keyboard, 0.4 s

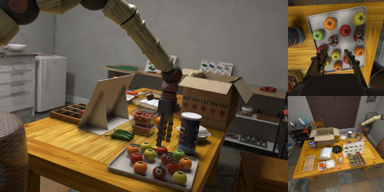R 122 408 1019, -1 100 -1, -42 -2 -91, 62. Base. Camera 1302, 2 22 97, 99 -11 0

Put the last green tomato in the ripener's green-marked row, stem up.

> d64 f6 w34
